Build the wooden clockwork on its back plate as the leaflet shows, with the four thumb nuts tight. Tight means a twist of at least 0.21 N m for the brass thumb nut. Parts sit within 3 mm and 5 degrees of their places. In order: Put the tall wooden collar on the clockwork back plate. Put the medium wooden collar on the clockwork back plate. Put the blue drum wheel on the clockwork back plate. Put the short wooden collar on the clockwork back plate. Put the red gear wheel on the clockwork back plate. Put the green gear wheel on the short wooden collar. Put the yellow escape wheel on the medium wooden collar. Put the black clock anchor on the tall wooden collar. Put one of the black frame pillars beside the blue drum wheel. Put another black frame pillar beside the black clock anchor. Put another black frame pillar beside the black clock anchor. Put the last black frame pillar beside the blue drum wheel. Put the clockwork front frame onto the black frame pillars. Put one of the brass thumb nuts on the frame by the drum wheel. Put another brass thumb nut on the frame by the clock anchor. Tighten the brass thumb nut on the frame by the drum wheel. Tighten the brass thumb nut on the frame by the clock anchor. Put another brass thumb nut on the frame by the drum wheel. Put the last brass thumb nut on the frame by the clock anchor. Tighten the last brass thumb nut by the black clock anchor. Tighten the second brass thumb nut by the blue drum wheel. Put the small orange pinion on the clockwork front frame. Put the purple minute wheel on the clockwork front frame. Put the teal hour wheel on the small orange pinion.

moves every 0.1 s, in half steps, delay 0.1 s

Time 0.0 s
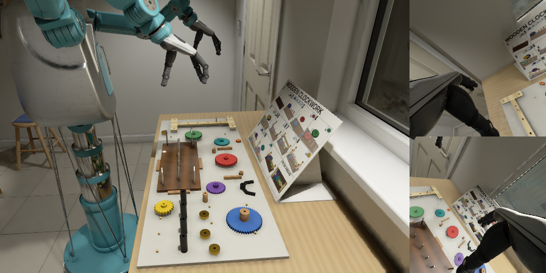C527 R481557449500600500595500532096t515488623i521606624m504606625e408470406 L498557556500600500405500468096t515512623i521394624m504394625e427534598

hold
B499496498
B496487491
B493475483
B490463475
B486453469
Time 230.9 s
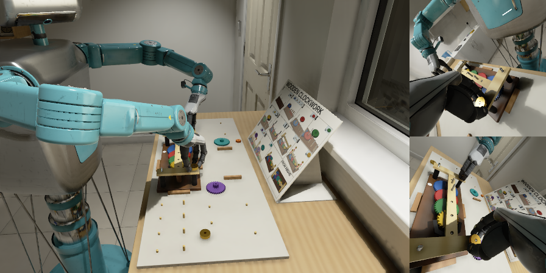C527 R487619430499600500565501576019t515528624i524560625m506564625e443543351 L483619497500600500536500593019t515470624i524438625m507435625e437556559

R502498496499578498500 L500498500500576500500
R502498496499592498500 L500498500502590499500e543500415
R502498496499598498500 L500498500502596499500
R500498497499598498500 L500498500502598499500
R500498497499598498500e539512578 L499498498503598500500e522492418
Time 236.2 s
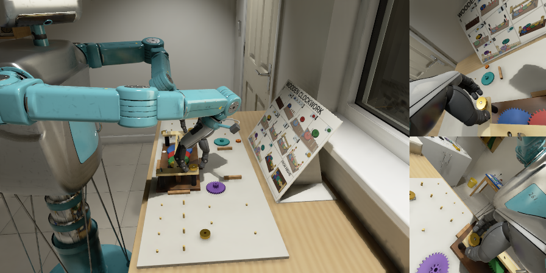C527 R487618430500600500403500476037t515521625i524572626m507573625e458557397 L483618497500600500417500445037t515479624i524427626m506427625e442553552

Rt500501500i500498500m500499500 Lt500499500i500501500
Rt500505500i500493500m500495500 Lt500494500i500506500m500504500
R500502500 L499502498
Rt500505500i500493500m500495500 Lt500495500i500506500m500504500
R500500500500502500500t500505500i500493500m500495500 L500500500500502500500t500496500i500506500m500504500
R500500500500504500500t500505500i500498499m500495500 L500500500500504500500t500496500i500506500m500504500
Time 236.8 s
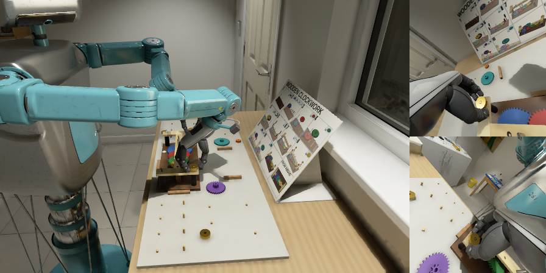C527 R487619430500600500403500476026t516526625i524566626m506567625e458557397 L483619497500600500417500445026t515473624i524434626m506432625e442553552

R500500500500508500500t500505500m500494500 L500500500500508500500t500499500i500501499m500504500
R500500500500520500500t500502499i500494498m500498499 L500500500500520500500t500501500m500504500
R500500500500536500500t500508498i499491499m500496498 L500500500500536500500t500497499i500504499m500501500
R500502500500562500500t501511497i499490498m500495497e498500460 L500500500500562500500t500491498i499507499m500502499e469486547
R501500502502586499500t502513497i498490498m499495498 L500500500500584500500t500490498i499508499
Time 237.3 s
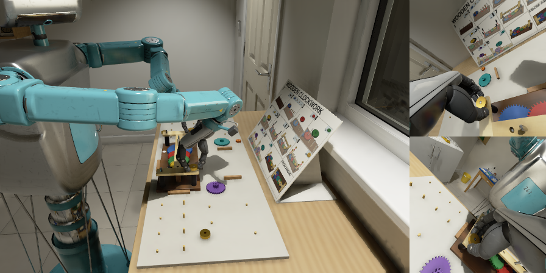C527 R487619430500600500400500492021t515528624i525564626m507565626e458558394 L483619497500600500409500458023t515473625i524435625m506436625e440552555

R503500500502596499500t503512497i498491497 L500500500498596501500t501489497m500503498e451482562
R502500499500596500500t503513496i498490497m500495498 L500500500498596501500t501488497i499508498
R500500500500592500500t503514496m500494498e476494409 L500500500498592501500t502487496i499509497m500504498
R500500500502586499500t503515496i498489497 L499502498500586500500t502486496i499510497m500505498e476470522
R500500500503576500500 L499500498500576500500t502485496i498510497
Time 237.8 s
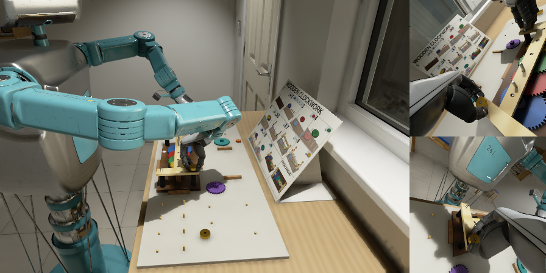C527 R487619430500600499428501569019t515529624i525563626m506563625e454557373 L483619497499600500408499540020t515471624i524436626m506436624e429548569

R502500499503566500500 L499500498498566501500
R502500499502558499500 L500500500498560501500e504488495
R500500500502558499500t502511497i497492498m500497499e479480456 L500500500499558498500
R500500500500562500500t502513496i497491497m500496498 L502500499502562499500
R500500500500566500500t502514496i497490497 L500500500500566500500
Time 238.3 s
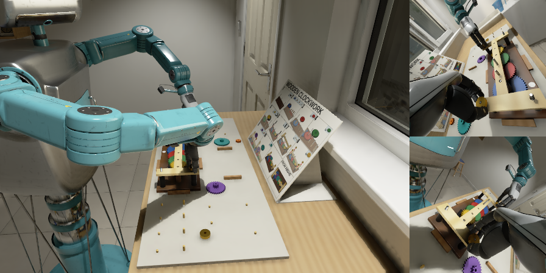C527 R487619430500600500482500598019t515529624i525563626m506563625e447554357 L483619497500600500448500586019t515471624i524436626m506436624e429544569

R500500500500564500500t502516495i498489496m500495498e481462474 L499500498498568501500
R502500499500560500500 L499498498500564500500
R502500499500558500500e492448496 L499498498500558500500
R500500500500556500500 L500500500500556500500e527512466
R498500501500558500500e496488498 L500500500500558500500t502486496m500504499
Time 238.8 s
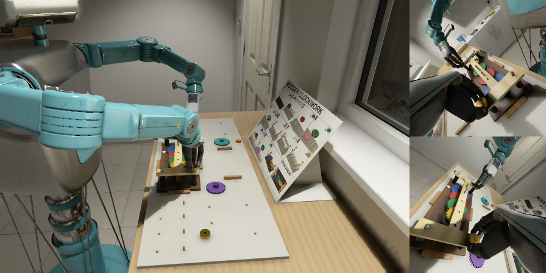C527 R487619430500600499543501590019t515529624i525563626m506563625e443541352 L483619497499600500510500600019t515471624i524436626m506436624e436554562

R498500501500560500500e494536485 L499500498500560500500t501487496i499509497m500503499
R500500500502562499500e494558482 L499500498500560500500t501490497i499508498m500502499
R502500499500572500500 L500500500502570499500t501488497i499508498m500503499
R502500499500588500500t505515496 L500500500502586499500t502486496i499509498
R502500499500596500500 L500500500502596499500t502484495i499510497m500504498e538500409
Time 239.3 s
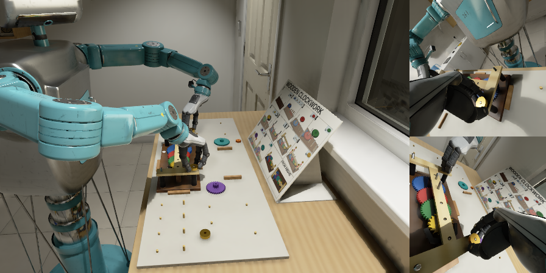C527 R487619430499600499587501549019t515529624i525562626m506564625e444551352 L483619497500600500565500576020t515471624i524436626m506436624e445557547

R500498500502598499500 L500500500502598499500
R500498500499600498500 L500500500502598499500i498510497
R500500500500598500500e539514582 L500500500502596499500e518492428
R500498500500574500500 L500498500502572499500
R500498500497534500500 L501498502502534499500
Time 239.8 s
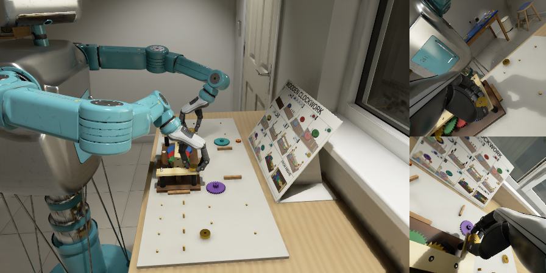C527 R488619430500600500593500464019t516529624i525562626m506563625e453555369 L483619497499600499600501498019t516471624i524437626m507437624e450556527

hold
Rt502511497i498492498m500498499 Lt501490498i498508498m500502500
hold
L500498500502500499500
Rt501511497i497491497 Lt501489497
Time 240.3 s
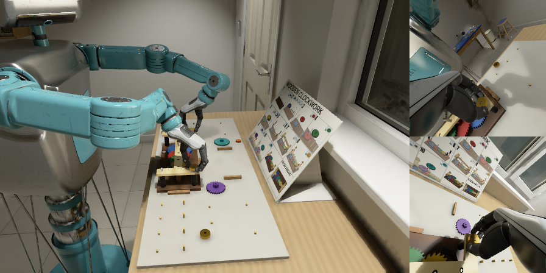C527 R488619430500600499590500456020t516529624i525563626m506564625e454555370 L483619497500600500599500489020t516471624i524436626m507436625e450556526

R498498501 L500500500
hold
hold
R498498501501496502500t501508498i499493498m500498499 L500500500500496500500t501493498i499506498m500502499
R498498501501492502500t500502500i500498500m500499500 L500500500500490500500t500498500i500502500m500501500
R500498500500480500500t500499500i500501500m500501500e494490485 L498498501500478500500t500501500i500499500m500499500
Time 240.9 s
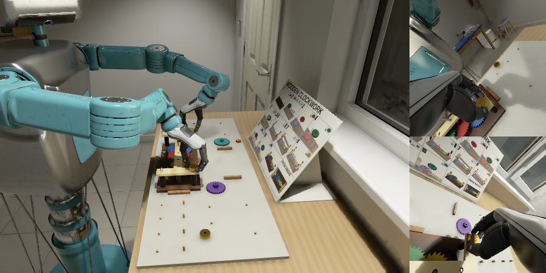C527 R487619430499600500591500459021t516529624i524564626m506564625e454555370 L483619497500600500600500493021t515472624i524436626m507436625e450556527

R500498500500462500500t500498500i500501500m500501500 L498498501500464500500t500501500i500499500m500498500
R500498500500432500500t500498500i500502500m500502500 L500500500500434500500t501501500i500498500m500498500
R499498498500406500500t500498500i500502500m500502500e462484424 L500500500500406500500t501502500i500497500m500497500e482502574
R499500498500394500500t500494500i500508500m500506500 L500500503500394500500t501506500i500492500m500494500
R500500500501394502500t500494500i500508499m500506500e460480438 L500498503500394500500t500506500i500493499m500494500e461496600
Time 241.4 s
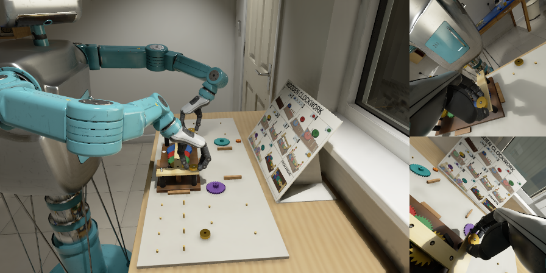C527 R487618430500600499599500515026t516526625i524567626m506567625e448552359 L483619497500600501588499548027t515474625i524433626m507433625e448557536

R500500500501408502500t500496500i500505499e472470461 L500500500497406500500
R499498498503422500500 L500498500497420500500i500499499
R500500497503428500500m501501500 L500500500497428500500e462490564
R503500498501434502500t499500500 L500500500497434500500
R503498500500438500500e506496508 L498500501500438500500
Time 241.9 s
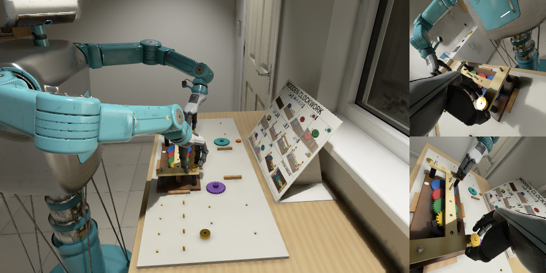C527 R487618430500600499559501581037t516521624i524573625m506572625e442546350 L483618497500600500527500596037t515480625i524427625m507427625e438555558

R501498502500438500500 L498500501500438500500
R502500499500436500500e511530512 L500500500499436498500
R500502500500434500500 L500500500500434500500e476462525
R498500501502432499500 L500500500500434500500e485442510
R498500501501434502500 L500500500500434500500
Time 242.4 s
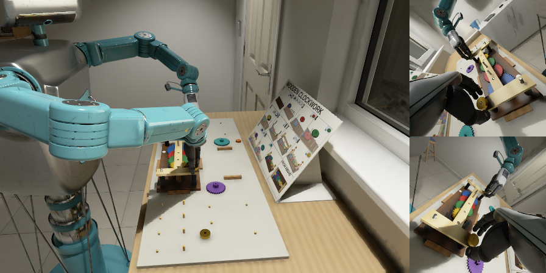C527 R487618430500600499504501600037t515521624i524573625m507573625e445550353 L483619497500600501468499595037t515480625i524427625m507427625e431549568

R500500500500438500500 L500498500498440501500
R500500500500444500500 L497498500498446501500
R500502500500448500500 L497500500498448501500
R500500500500442500500e524502554 L500500497500442500500e493562525
R500502500497424500500 L502500499502422499500e496592522
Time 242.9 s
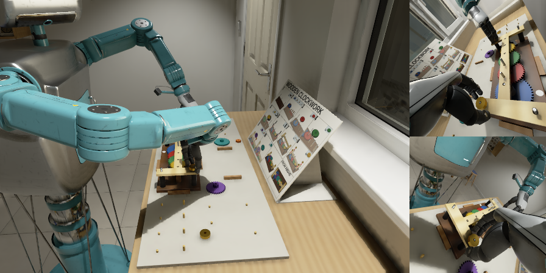C527 R487618430500600501451499587037t515521624i524573625m507573625e450557363 L482618497499600500425499566037t515480625i524427625m507427625e430536567

R502500503499406498500 L505500507500402497500
R501500502499396498500 L506498501499394496500
R500502497497392500500 L503498498499392498500e551518441
R500500500497392500500 L500500500500392500500
R501498502497400500500e505488575 L500500500503398500500e555504419
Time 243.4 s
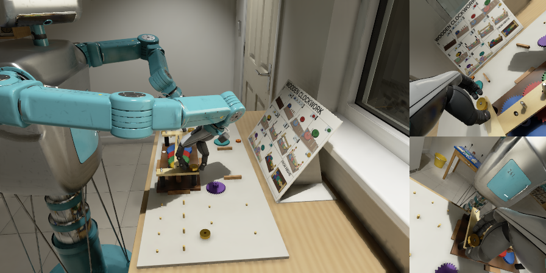C527 R487618430500600501400500504037t515521624i524573625m507573625e458558391 L483618497500600499405500470037t515480625i524427625m507427625e438552559

R502500499497436500500 L499500498503436500500
L499498498503476500500
R500500500
hold
hold
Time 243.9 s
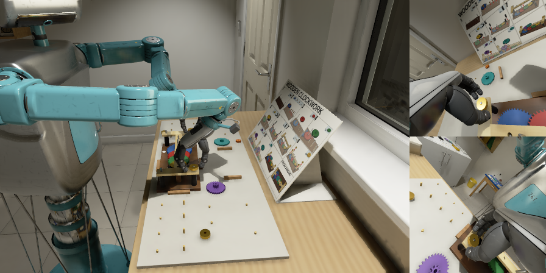C527 R487618430499600500403499476037t515521624i524573625m507573625e458556397 L483618497500600500417500444037t515480625i524427625m507427625e442552551

hold
hold
R501502502
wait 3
Rt500506500i500495500m500495500 L500502500t500494500i500504500m500505500
L500504500
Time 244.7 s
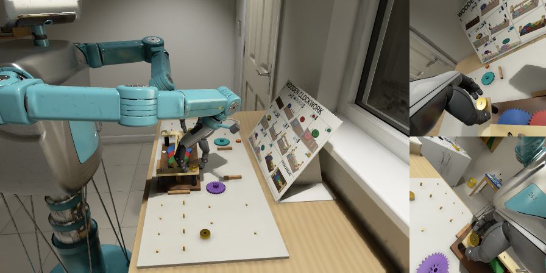C527 R487618430500600499403500477037t515521624i524573625m507573625e458557397 L483618497500600500417500444037t515479625i524427625m507427625e443552551

Rt500505500i500495500m500495500 Lt500494500i500504500m500505500
Rt500505500i500495500m500494500 L500500500500502500500t500495500i500504500m500505500
R499500498500504500500t500504500i500495500m500495500 L500500500500504500500t500495500i500504500m500505500
R500500500500508500500t500500499i500495500m500494500 L501500502500508500500t500500499i500504500m500505500
R500502500500520500500t500499500i500494500m500499500 L501500502500520500500i500504500m499500500e492490513
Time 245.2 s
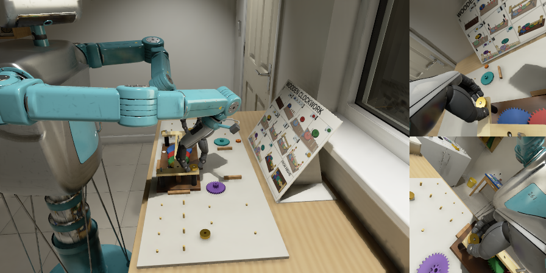C527 R487618430500600500402500479022t515527625i524565626m507564626e458557397 L483619497500600500416500446023t515472625i524434625m507435625e442552552

R500502500500536500500t501506499i499498499m500498499 L501500502500536500500i500504500m500499500
R502500499502562499500t502513497i499496498m499496497 L500500500500562500500t500496500i499500500m500502500
R502500499502586499500t503518495i498494497m499492496e495500432 L500502500500586500500t500490498i499502499m500505498e457488563
R500500500500596500500t502515496m499493497 L500500500498596501500t501486497i499504498m500507497
R500500500500596500500t502516496i499492498m500492497 L498500501498596501500t500485496i499505498m500507497
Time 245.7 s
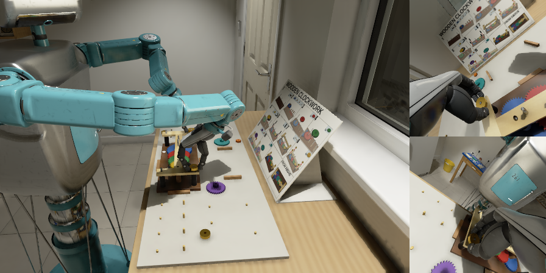C527 R488619430500600500403500523020t514529624i524564625m506563625e458557387 L483619497500600501401500488021t516473624i523436625m506436625e436549561

R500500500500590500500i499492498e478496408 L500500500497592500500t500485496i499506498e459480539
R500498500502584499500 L500500500497586500500t499486496m499508497e478464518
R499498498503576500500 L500498500498576501500
R499500498503566500500 L501498502500564500500
R498500501500558500500 L501498502499558498500
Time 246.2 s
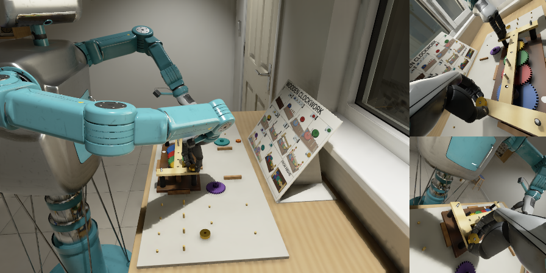C527 R488619430500600499456501590019t514529624i524564625m507563625e450556362 L483619497499600500427499569019t517471624i523436625m506436625e429542569

R498498501500556500500e477482457 L503498500499556498500e501530504
R500500500502560499500 L503500500500562500500
R500500500502566499500 L500498500500568500500
R500498500500568500500e481454474 L499498498499570498500
R500500500500562500500 L499498498499564498500t498486496
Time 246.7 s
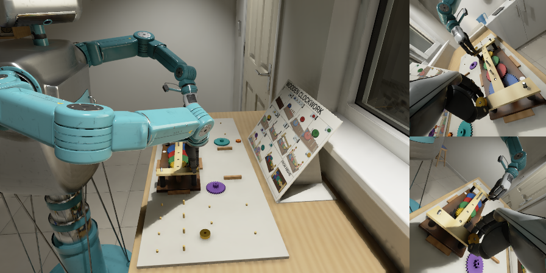C527 R487619430500600499512501599019t514529624i524563625m507563625e444549352 L483619497500600500476500597019t517471624i523436625m506436625e431552568

R500500500500558500500e492448496 L499498498500558500500
R499500498501556502500 L499498498500556500500
R497500500501556502500e495486496 L500498500500558500500t498488496i500504499m500507497
R498500501500558500500t504516496e494528485 L500498500500560500500t499486496i500505499m500508497
R498500501502560499500e496552484 L499498498500560500500t498488496i500504499m500507497
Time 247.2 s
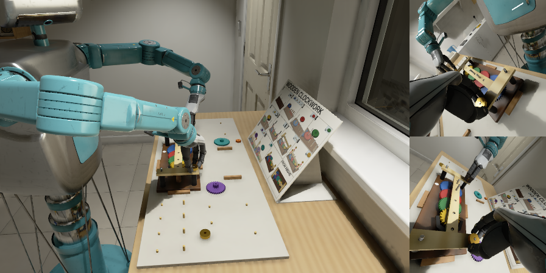C527 R487619430499600499556501583019t514529624i524563625m507563625e443541352 L483619497500600499526501597019t516471624i523437625m506436625e437556560

R501500502500570500500e503552498 L499498498502568499500t499487496m500508497e537500439
R503500500500586500500 L499498498502582499500t499486496i499504499
R501498502499596498500 L499498498502594499500
R501500502499598498500e539516561 L500500497502598499500e536498406
R501500502500600500500 L500500497502598499500
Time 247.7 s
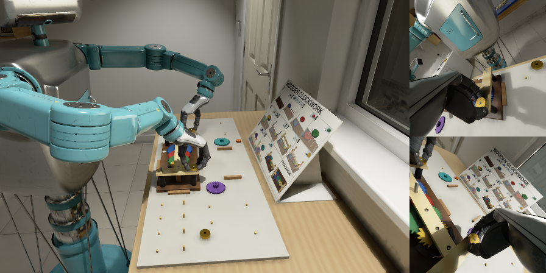C527 R487619430499600499599501517019t514529625i524563625m507563625e448552358 L483619497500600499587501549019t515471624i523437625m506437625e448558538

R500498500499600498500e539508582 L499498498502598499500
R500498500499578498500e529502568 L500498497503576500500
R500498500499538498500 L502498499503538500500
hold
R500498500498502501500
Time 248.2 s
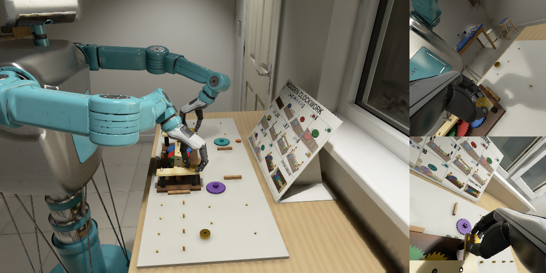C527 R487619430500600500590500457019t514529625i524563625m507563625e454553370 L483619497499600499600501490019t516471624i524437625m506436625e450557526

hold
hold
R500500500500496500500t502508498i499496499m500497499 L500498500500496497500t499493498i500503499m500504498
R500498500500490500500t499500500i500499500m500499500 L500498500500492497500t500501500i500501500m500501500
R500498500500478500500t500499500i500501500m500501500 L500498500502480499500i500499500m500499500
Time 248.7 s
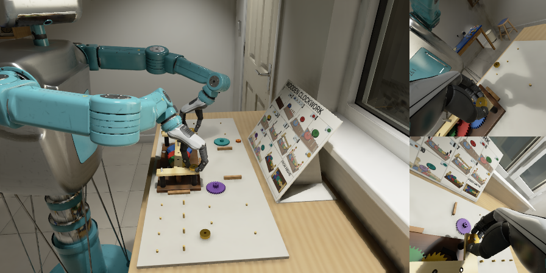C527 R487619430500600500591500458020t515529625i524564625m507563625e453553370 L483619497499600499600501491020t516471624i524437625m506436625e450557527

R500498500500464500500t500499500i500502500m500502500 L500498500502462499500t500501500i500498500m500499500
R500498500500434500500t500498500i500502500m500502500e477484447 L500498500502432499500t500502500i500497500m500498500e491498546
R499500498500406500500t500498500i500503500m500503500 L501500502502406499500t500503500i500497500m500498500
R497500500501394502500t500493500i500507500m500508500 L501500502500394500500t500507500i499493500m500493500
R497500500501394502500e461480439 L500500503498394501500t500505500i500494500e461498600
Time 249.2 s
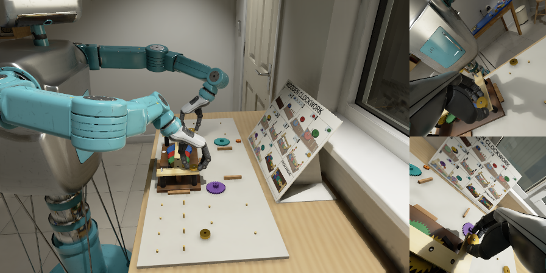C527 R487618430500600499599501515027t514525625i524567626m507567626e446551355 L483619497500600501588499548027t516475624i524433625m506433626e446558542

R499500498500408500500t501496500m500505500e473468463 L500500503498408501500
R502500499500424500500 L500500503500422500500t499501500
R502500499501432502500 L500500500500430500500
R502498499501436502500 L500500500497434500500e462488554
R502498499500438500500e505494507 L498500501497438500500
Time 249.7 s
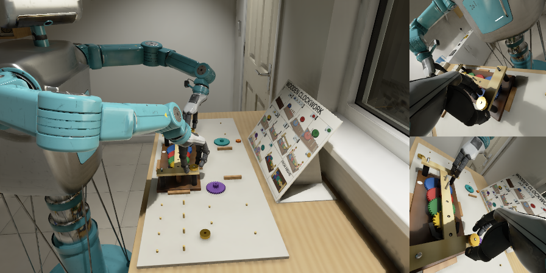C527 R487618430499600499560501580038t515520625i524573626m507573626e442544351 L483618497500600500529500596037t515479624i524427625m506427626e437556561

R502500499500438500500 L500500503500440500500
R500502500501438502500e509534509 L500502500500440500500e472478533
R500500500501436502500 L502498499500436500500e476456522
R498500501502432499500 L498500501500434500500
R498502501502432499500 L500502503500434500500
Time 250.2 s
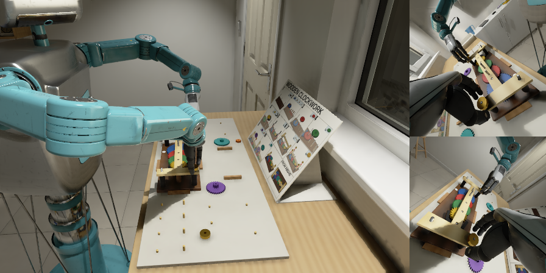C527 R488618430500600499506501600038t515520625i524573626m507573626e445551354 L483618497500600501471499596037t515479624i524427625m506427626e430547569

R500502500500436500500 L500500500500438500500
R500500500500442500500 L499498498500442500500e494472502
R500500500500444500500 L498500497498444501500e493512510
R501500502497440500500 L500500500500440500500e495544511
R501500502497424500500 L501500502500422500500e502556503
